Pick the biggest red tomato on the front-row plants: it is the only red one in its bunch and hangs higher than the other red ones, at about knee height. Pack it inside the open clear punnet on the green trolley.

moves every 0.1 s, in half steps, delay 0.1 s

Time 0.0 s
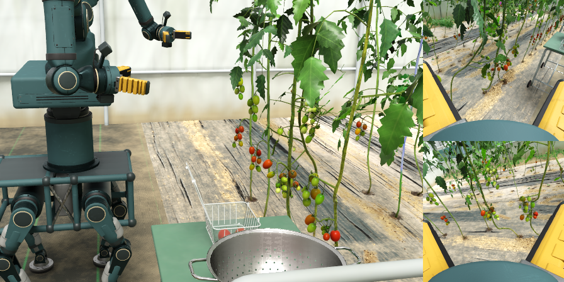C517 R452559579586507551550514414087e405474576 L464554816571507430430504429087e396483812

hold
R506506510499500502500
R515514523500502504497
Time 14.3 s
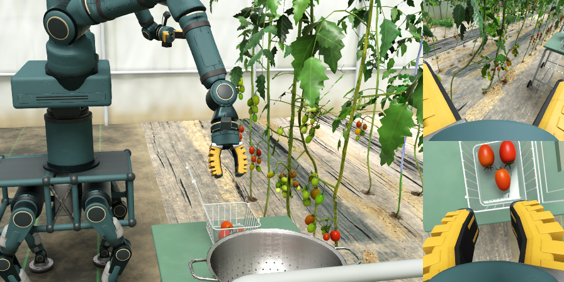C517 R510608549510586450402501481035e468501609 L464554816571507430430504429087e396483812

R502474548497500501540
R503484533497500501540
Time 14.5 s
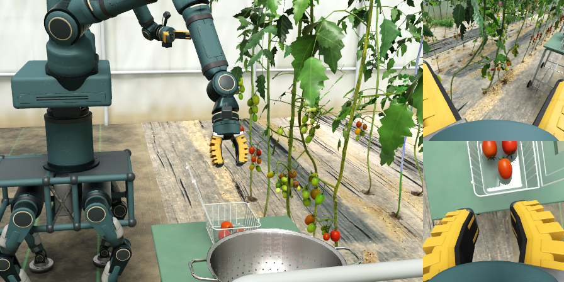C517 R511604556510586449402501481038e470496617 L464554816571507430430504429087e396483812

R503492517498500499539
R502498505500500500500
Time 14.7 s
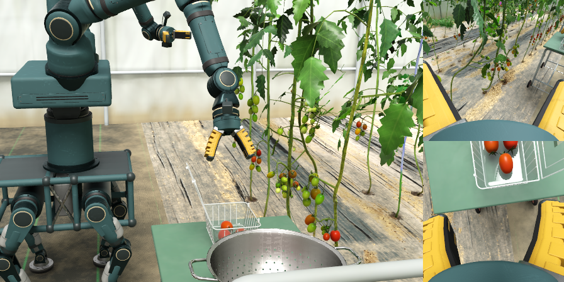C517 R511603559510585448402500481075e471494621 L464554816571507430430504429087e396483812

hold
hold
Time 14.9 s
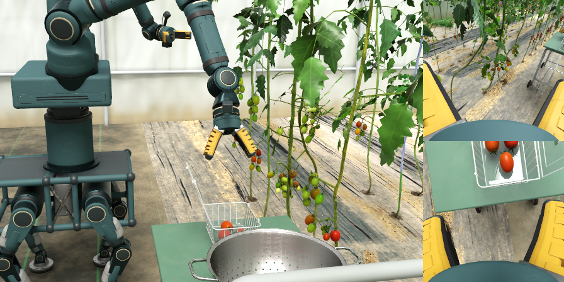C517 R511603559510585449402501481075e471494622 L464554816571507430430504429087e396483812

hold
hold
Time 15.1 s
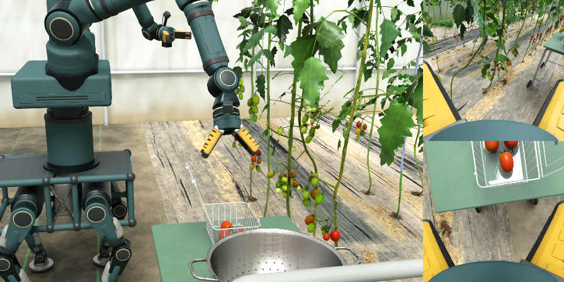C517 R511603559510585449402500481087e471494622 L464554816571507430430504429087e396483812

hold
hold
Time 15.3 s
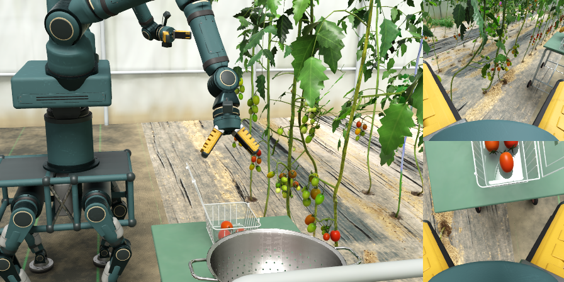C517 R511603559510585449402500481087e471494622 L464554816571507430430504429087e396483812

hold
hold
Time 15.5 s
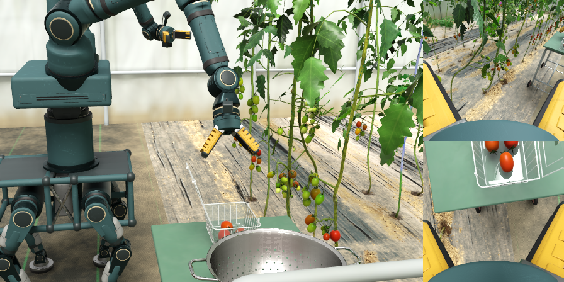C517 R511603559510585449402500481087e471494622 L464554816571507430430504429087e396483812

hold
hold
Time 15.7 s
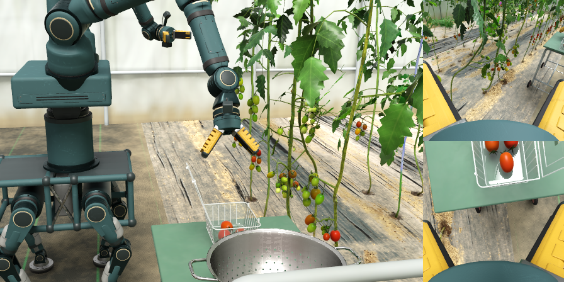C517 R511603559510585449402500481087e471494622 L464554816571507430430504429087e396483812

hold
hold
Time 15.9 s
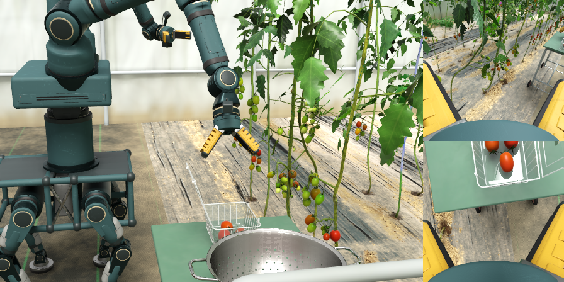C517 R511603559510585449402500481087e471494622 L464554816571507430430504429087e396483812

done
